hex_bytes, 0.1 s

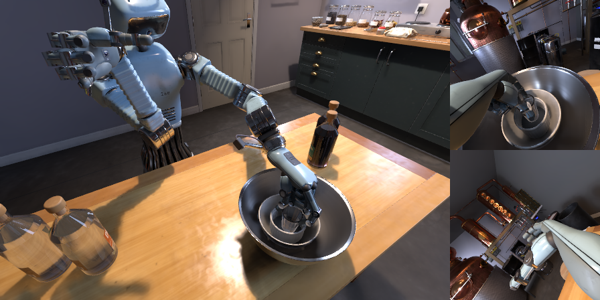R -168 56 352, 95 -5 -30, -31 -9 -95, 108, tips 16 23 126, 25 155 127, 7 155 127, -11 156 122, -28 156 103. L 147 434 304, -19 95 -25, -68 5 73, 21, tips 17 -56 128, 16 -119 128, 7 -69 76, -10 -65 58, -22 -63 51. Camera 526, -2 61 79, 100 4 0

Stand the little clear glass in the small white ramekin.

8008008008008008000008008008008008008008008008008008008008008008007FC804811800800800F12800800800800800800800800800800800800800800800
